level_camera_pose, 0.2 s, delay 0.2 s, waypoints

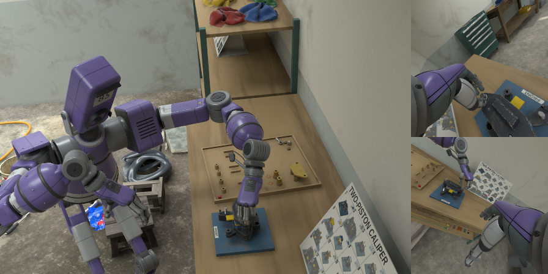R -298 925 1004, 1 100 0, 99 -1 -14, 96, tips 15 -12 123, 21 106 124, 4 106 125, -13 107 122. L 52 1067 1120, -2 100 -6, 27 6 96, 16, tips 16 -32 124, 23 -64 126, 5 -62 125, -10 -42 57. Base. Camera 2014, -4 55 83, 100 7 0
R425731501501600500599499486096t500500500i500500500m500500500r500500500 L513767530498600494527506596016t500500500i500500500m500500500r500500500 B500500500

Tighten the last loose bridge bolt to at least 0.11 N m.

L512767530502600494467506594021t499502500i500499500m500497500r500501508
